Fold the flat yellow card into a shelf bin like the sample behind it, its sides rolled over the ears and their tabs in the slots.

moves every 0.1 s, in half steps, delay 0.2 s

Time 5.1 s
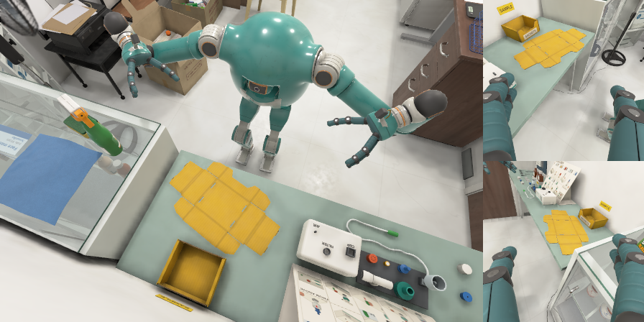C563 R432640392555536425427477436126t500425646i512574647m488574647e395683476 L579651342418554482481505598126t500575645i512426647m488426647e648684382

hold
R500494500 L500494500
R500482502e501480506 L500482502e498484500
R500466502498500500500e501464512 L500466502498500500500e498470500
R500454502e501450512 L500454502e498458500
R500448502e499444508 L500446502e500450500
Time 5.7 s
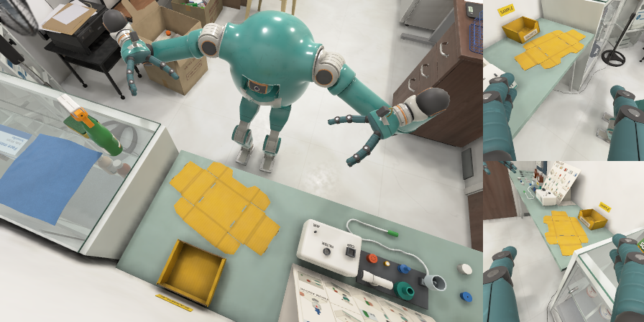C563 R432636392555536425427477436126t500425646i512574647m488574647e395681476 L579648342417553481481505598126t500575645i512426647m488426647e648683382

R502440502498500500500e499438506 L502440502498500500500e502442502
R502452502e503450508 L502454500e501454506
R500456502e503452510 L500458500e499456506
R500458502e505452510 L500458502e499456508
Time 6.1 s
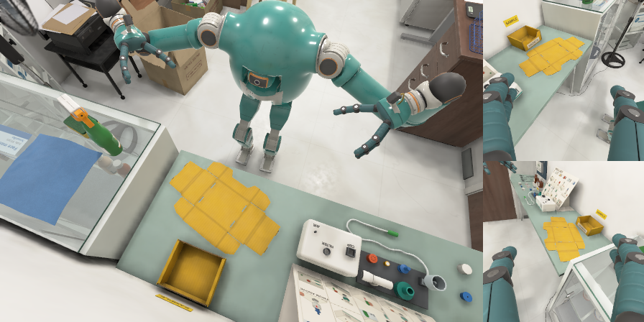C563 R432625393555535424427476436126t500425646i512574647m488574647e395669478 L579636343417553481481506598126t500575645i512426647m488426647e648672382

R500456502500500502500e505450510 L500454502e501452510
R500456502e505448512 L500454500e501450512
R500460500e507450513 L500460500e501452514
R500466498e507454513 L500466498e502456518
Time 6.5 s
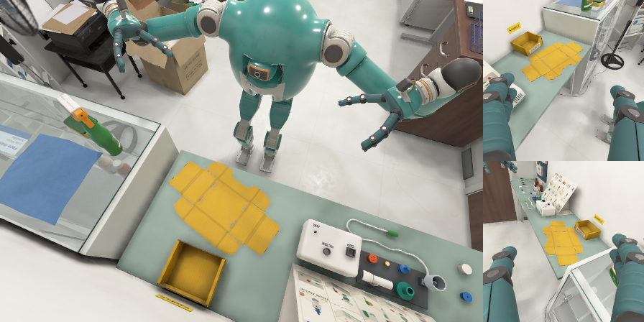C563 R432616393555535424427476436126t500425646i512574647m488574647e396658480 L579627343417553481481506598126t500575645i512426647m488426647e648662384

R499478494502500498500e510462515 L498478496502500500500e502462522
R497496492504500498500e509476511 L497494494e504474520
R497506494 L499506494502500500500
R498508496
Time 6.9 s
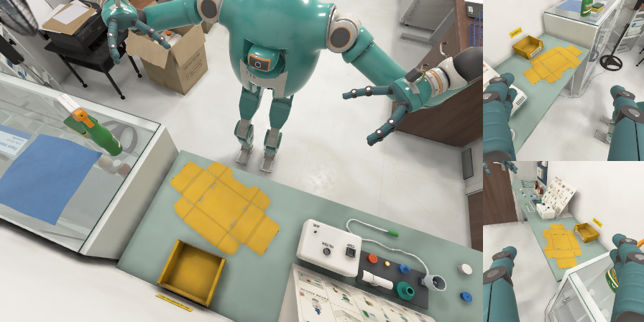C563 R432609393555535424427476436126t500425646i512574647m488574647e398648483 L579620343417553481481506598126t500575645i512426647m488426647e649652387

R500498500 L500498500
hold
hold
B500502500
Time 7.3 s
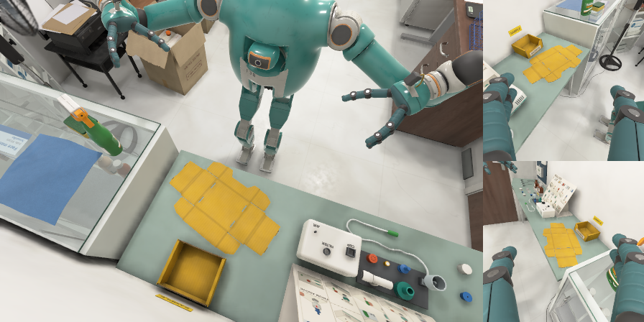C563 R432610392555536425427477436126t500425646i512574647m488574647e398647484 L579621342417553482482505598126t500575645i512426647m488426647e649651389

B501508501
B501515503
B502523504
B503528505
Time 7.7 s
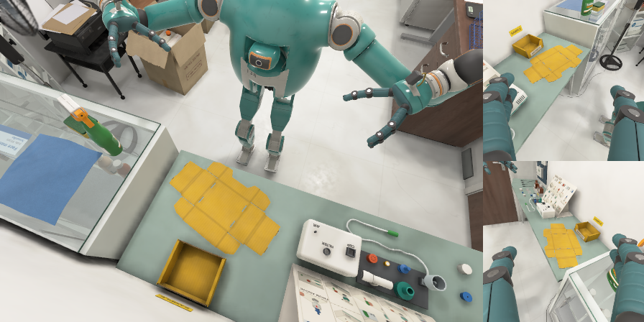C563 R432610392555536425427477436126t500425646i512574647m488574647e400647483 L580620342417553482481505598126t500575645i512426647m488426647e650651388

B503531505
B503531505
B502529505
B502525505
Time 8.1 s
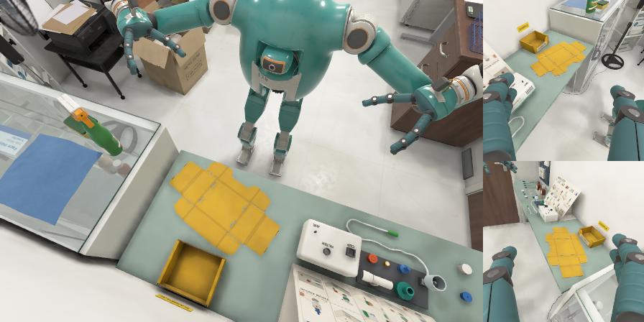C563 R446610384557536426428477434126t500425646i512574647m488574647e410647476 L594621336418553480480505598126t500575645i512426647m488426647e662651385

B502518503
B501510502
hold
hold
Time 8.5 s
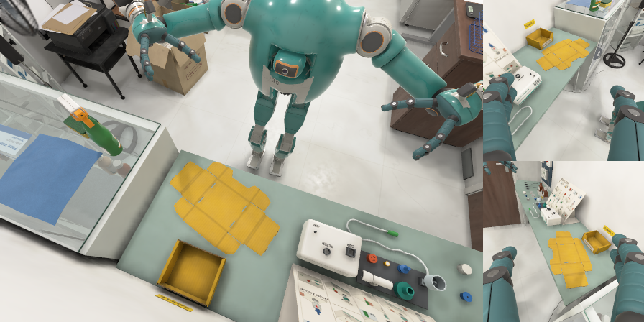C563 R457609379557536426429477434126t500425646i512574647m488574647e419647470 L605621333418553479479505598126t500575645i512426647m488426647e673651382

hold
hold
hold
hold
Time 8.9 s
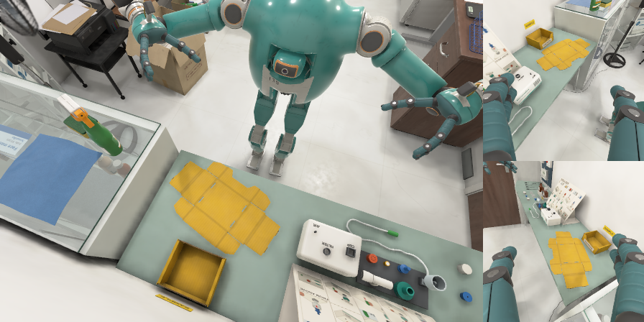C563 R456610379557536426429477433126t500425646i512574647m488574647e420647470 L605620333418553479479505598126t500575645i512426647m488426647e673651382

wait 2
Lt500504498i500496498m500496498
Lt500513492i500487493m500487493
R500500500 L500500500t500521485i500478487m500478487
Lt500523483i500477485m500477485
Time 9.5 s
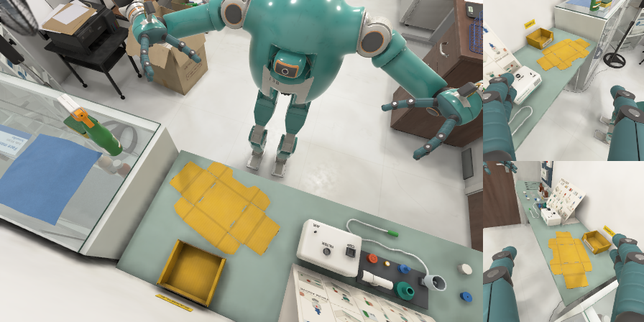C563 R456610379557536426429477433126t500425646i512574647m488574647e420647470 L605621333418553479479505598126t500576645i512425646m488425646e673651382

Lt500515487i500483488m500483488
hold
hold
hold
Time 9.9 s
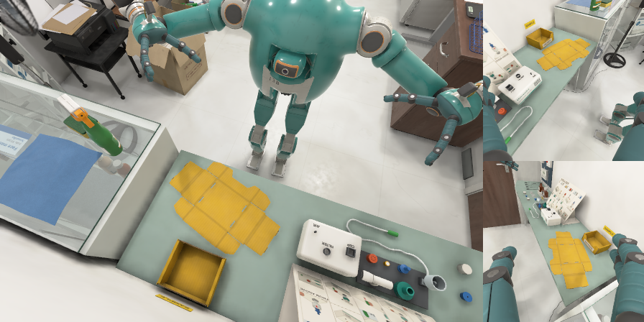C563 R456610379557536426429477433126t500425646i512574647m488574647e420647470 L605621333418553479479505598126t500600628i512401632m488401632e673651382

hold
Rt500496498i500504498m500504498
Rt500487492i500514493m500514493
Rt500479486i500522487m500522487
Rt500478483i500523485m500523485
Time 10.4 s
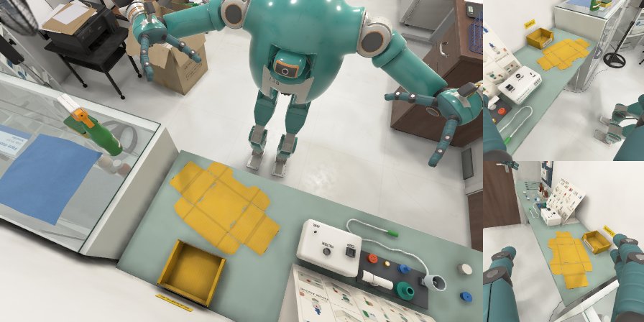C563 R456610379557536426429477433126t500423644i512576646m488576646e420647470 L605621333418553479479505598126t500601626i512398629m488398629e673651382

Rt500485487i500517488m500517488
Ri500509493m500509493
Rt500497497
hold
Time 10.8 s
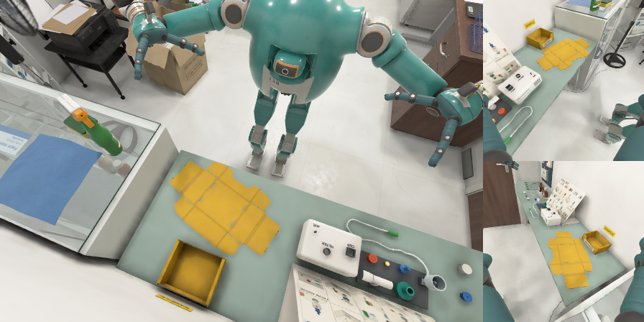C563 R456610379557536426429477433126t500400627i512601631m488601631e420647470 L605621333418553479479505598126t500601626i512398629m488398629e673651382

R500504496t500503503i500496502m500496502 L496502498t500497503i500504502m500504502
R499532474503506508500t500512510i500487508m500487508 L468522481493500495500t500489510i500513508m500513508
R498566446506510517500t500512510 L436546462487500487500t500488510
R497584432508514523500t500512510i500489507m500489507 L419558452484500486500t500488510i500512508m500512508
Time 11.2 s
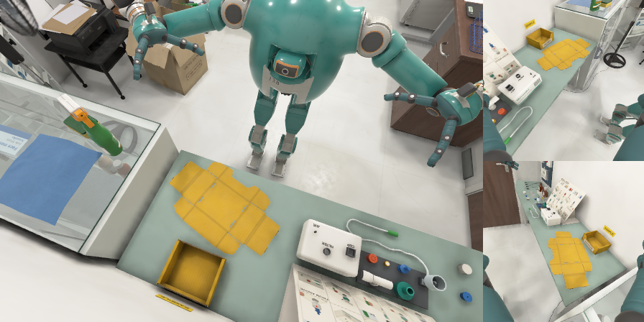C563 R456610379557536426429477433126t500399626i512601630m488601630e420647470 L605621333418553479479505598126t500601626i512399630m488399630e673651382

R495584430509514525500t500511508i500490506m500490506 L416560450484498486500t500488509i500510507m500510507
R495584430509514525500t500512508i500487508m500487508 L416558450482498486500t500488508i500514509m500514509
R493584430509516525500t500513507i500488508m500488508 L416556450482500484500t500487507i500514508m500514508
R491586431509516525500t500511505i500489506m500489506 L416556448482500484500t500488504i500514505m500514505
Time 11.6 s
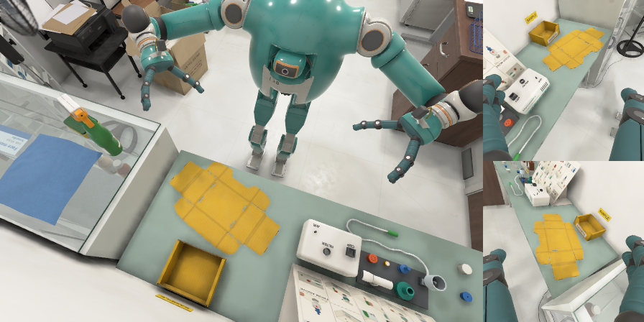C563 R455628363542550424427469439126t500415640i512585640m488585640e419646467 L587634323424559472480519596126t500585640i512415640m488415640e668652377

R489588429509516527500t500509502i500488503m500488503 L416556446482498486500t500491502i500513502m500513502e443512456
R487586431509518527500t500506500i500487501m500487501 L416554446482498486500i500512500m500512500e435516457
R485584431509518529500i500488500m500488500 L414554445482498484500i500512500m500512500
R485584429509518531500t500503500i500489500m500489500 L414552445482500484500t500497500i500512500m500512500
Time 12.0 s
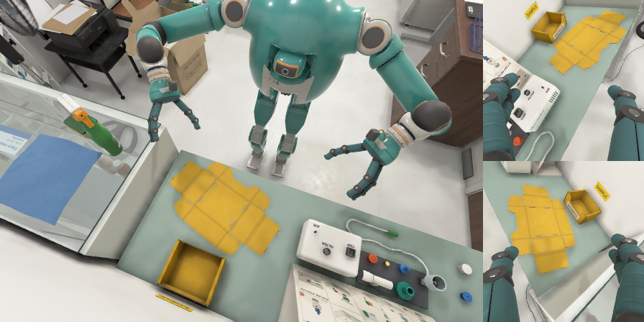C563 R451648348523561424427459445124t500429646i512570647m488570647e419644459 L569646312432564465483533593121t500570646i512433647m488433647e658653368

R483586429511520531500t500509500i500489500m500489500 L416554444482500484500t500490500i500512500m500512500
R481584430511520531500t500510500i500489500m500489500 L414552443480498484500t500489500i500512500m500512500
R481576432509520531500t500510500i500489500m500489500 L414548443480498484500t500490500i500512500m500512500
R484564441509518529500t500508500i500489500m500489500 L414548443482498484500t500491500i500512500m500512500e411508475
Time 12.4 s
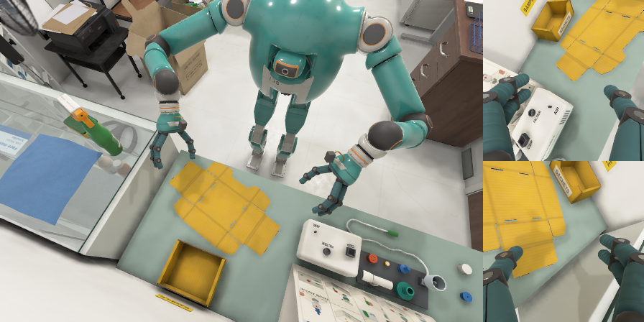C563 R447666333498570428430448451102t500436646i512555647m488555647e423648444 L550658300440567456488546588099t500563646i512448647m488448647e643655359

R487550455508514523500t500508500i500488500m500488500 L412546443482498484500t500491500i500512500m500512500
R491528475505508514500t500509500i500488500m500488500 L412546443482498484500t500490500i500511500m500511500
R497512492t500509500i500489500m500489500 L411544441480498484500t500490500i500505500m500505500
Rt500510500i500495500m500495500 L412542443480500484500t500490500i500504500m500504500
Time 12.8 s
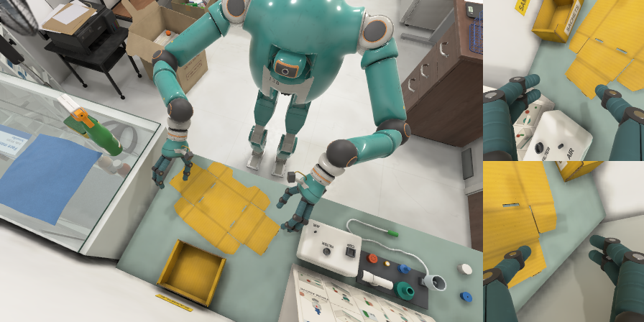C563 R442679322477572435436438455077t500447646i512541647m488541647e431653430 L532668287448567447493558581073t500552646i512462647m488462647e624656354

Rt500510500i500496500m500496500 L412540445482500484500t500490500
Rt500509500 L431532455485498488500t500489500
Rt500501500i500497500m500497500 L452522469489498491500t500495499i500506499m500506499
Rt500509498i500491498m500491498 L478512484i500501500m500501500
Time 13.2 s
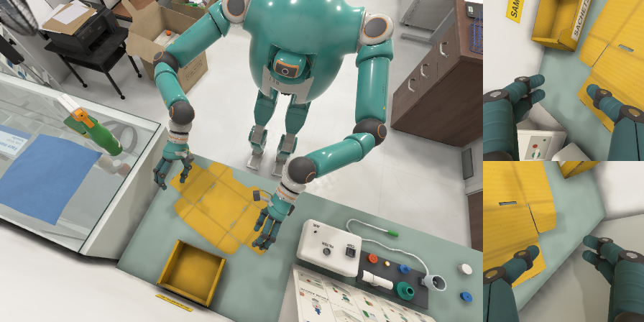C563 R442679322475572435436438455060t500458646i512534647m488534647e432653428 L515676277455566439500568574057t500541646i512467647m488467647e603652351

Rt500505500i500499500m500499500 L493502495498500498500t500498500
Rt500505500
Lt500498500
Ri500502500m500502500
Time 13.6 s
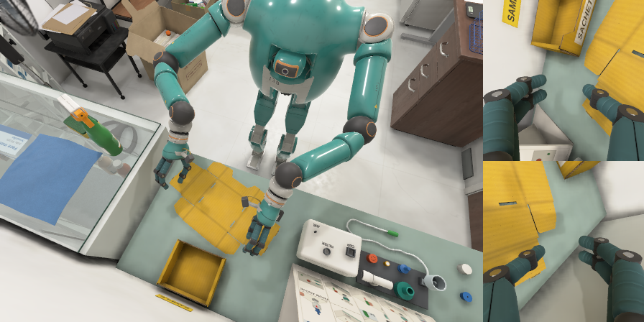C563 R442679322475572435436438455046t500466645i512529646m488529646e432653428 L509679273458564436503571570049t500535645i512469647m488469647e594650352

hold
R498502498 L500504496
R482522480 L492526477
R466546459 L481554454
R463556458 L483562452
R477548472 L493550469
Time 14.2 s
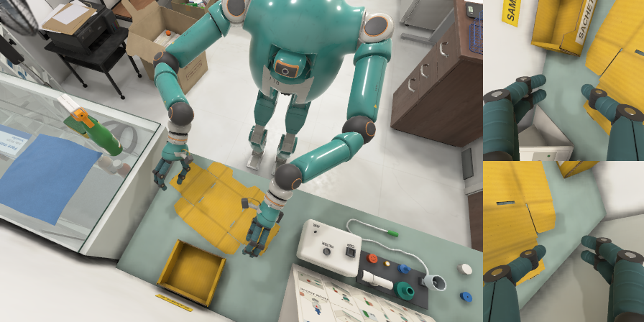C563 R441681320475572435436438455048t500467645i512532647m488532647e432654428 L508681271458564436503571570048t500533645i512468647m488468647e592650352

R491536487 L499534488
R498526496 L500524498
R500516500 L500516500
hold
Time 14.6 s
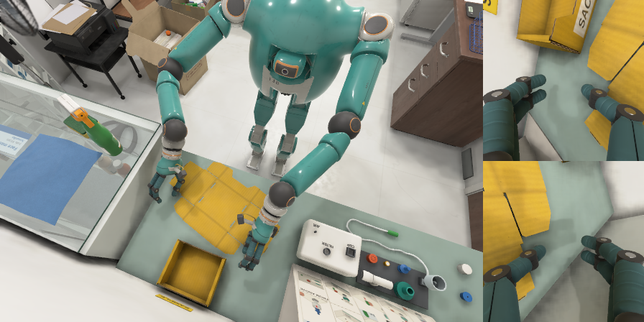C563 R435691314476572435436438455048t500467645i512532647m488532647e436657425 L506692264458565436503571570048t500533645i512468647m488468647e582648355

Rt500496501 L500504498
Rt500495501
Rt500494501
R503506508t500493502 L505504506t500502501
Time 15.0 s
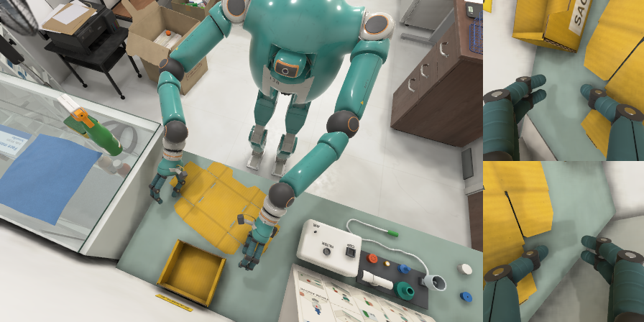C563 R435692314476572435436438455044t500471645i512532647m488532647e436658425 L506694264458565436503571570047t500532645i512468647m488468647e581648356

R512502521t500492502 L516506520t500503501
R523500530 L532506537
R529502527t500491501 L547506549t500505501
R535502525t500491501 L559506562t500506501
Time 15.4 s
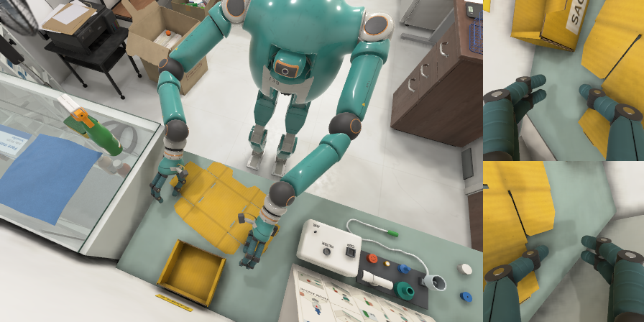C563 R436692315476572435436438455045t500470645i512532647m488532647e435658426 L507694266458564436503571570044t500530645i512468647m488468647e585651355

R539502526500500500500t500491501 L568506571t500507501
R543504530 L575508579t500508501
R545504529t500492501e499508508 L577508580
R547504527e501506506 L573508579t500509501
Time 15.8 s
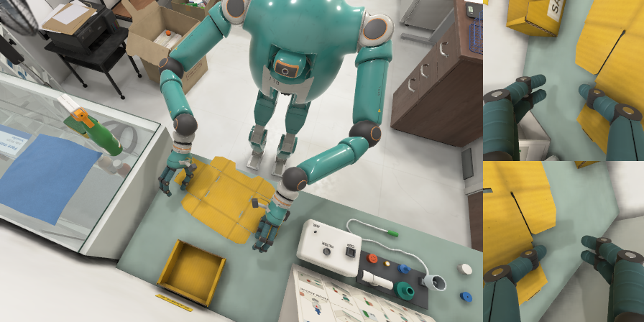C563 R443692321475572435436437455047t500468645i512532647m488532647e435660429 L519694278458564435503572569044t500530645i512468647m488468647e607660355

R541504524 L564508570t500510502
R532504519 L546508552
R519506512t500493501 L527510531t500511501
R509506505 L514510515
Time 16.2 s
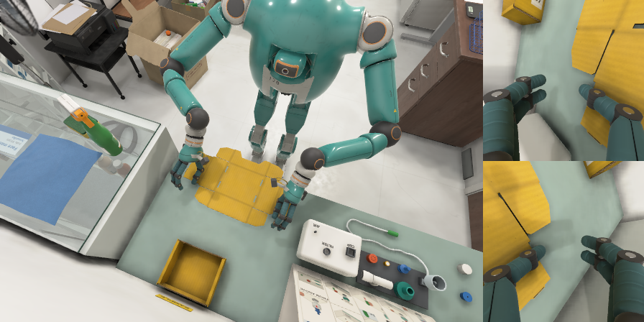C563 R452692325475571435436437455048t500467645i512532647m488532647e435662431 L532693292458563435502572569045t500530645i512468647m488468647e627665359

L507510505t500512501
Lt500512501
Lt500513501
hold
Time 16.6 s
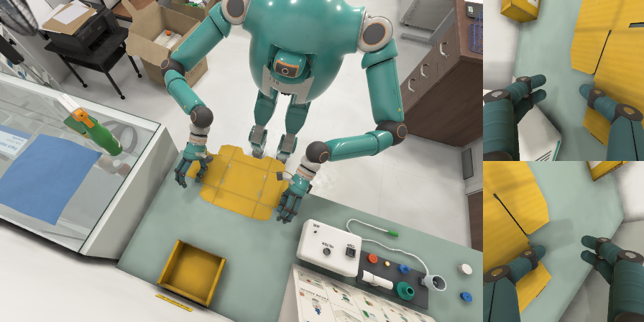C563 R455692327475572435436437455048t500467645i512532647m488532647e435663431 L537693298458563435502572569045t500531645i512468647m488468647e631666361

R503486494502498500500t500483500i500509500m500509500 L501494508502502498500t500513501
R506454479502494498500t500472499i500517500m500517500 L496466521502506498500t500514502
R508440463500484498500t500464496i500524500m500524500 L489458547502514498500
R515456454500472496500t500475498i500526500m500526500 L486474580500524498500t500499500
R525480451502464496500t500483500i500523500m500523500 L489498604502530498500t500491499
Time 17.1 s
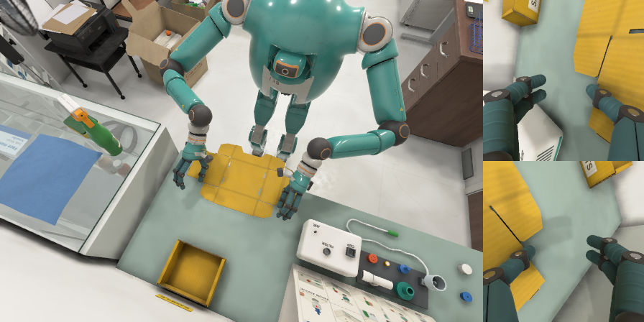C563 R456686324478572434437438453080t500446646i512543647m488543647e435661428 L536689301457564437505572570057t500542646i512468647m488468647e632664360

R531486449501462494500t500487498i500524495m500524495 L489506610502532498500t500490499e532510517
R532486444501462494500t500483491i500527488m500527488 L489506610502532498500e526510517
R534490444501462494500t500477484i500530484m500530484 L487506610502532498500e522508514
R540490442499460494500t500481485i500524485m500524485 L487504610502532498500
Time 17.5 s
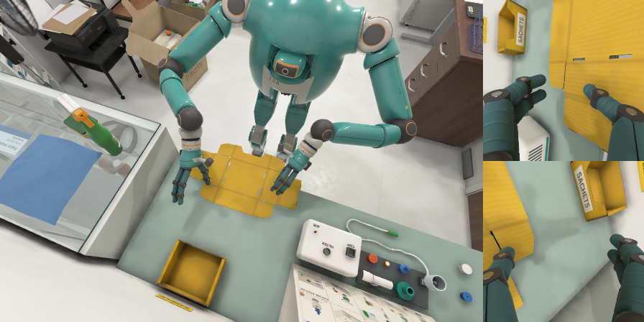C563 R461680313499573432449441437126t500421643i512574645m488574645e436655422 L534688323445565448521571567050t500535646i512468647m488468647e638664362

R544498439501460494500t500487489 L489508610502532498500
R546500437502464496500 L491512602502530500500
R546502441502468496500 L491526587502526500500
R537518452500476498500 L496546555502518498500
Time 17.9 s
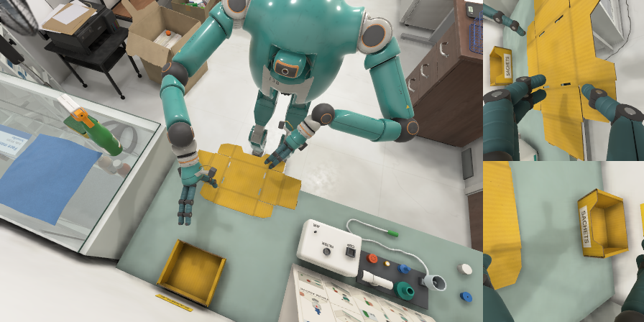C563 R471678300522573436467444424126t500400627i512600630m488600630e443651411 L531688347435566462537571560048t500534646i512468647m488468647e641665364

R522538463 L498566516
R510552477 L494558481
R503546490500500500500 L487524455
R500530498 L487474453
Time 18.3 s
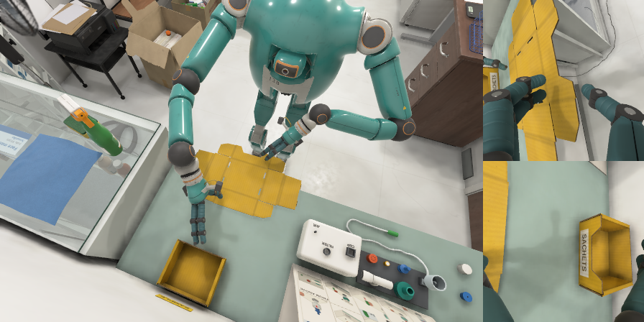C563 R478684290532573440477444420126t500398626i512600630m488600630e454649401 L530700356432567470544570557048t500534646i512468647m488468647e643669368

L493432471
L494404481
L492396479
L489396467e480444462
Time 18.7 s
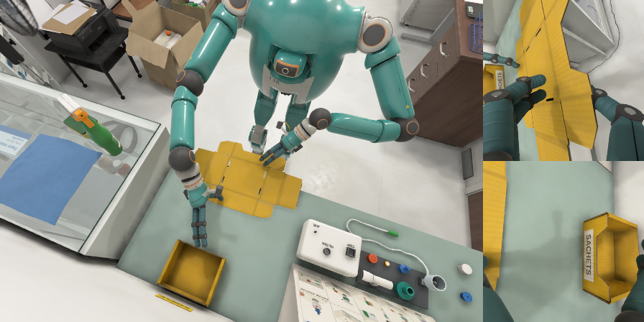C563 R478686290533574442477446419126t500398626i512600630m488600630e458648398 L528691349432567470544570557049t500534646i512468647m488468647e641665364

L483402456
L478410444t500499499
L475418434t500498499
L472428425
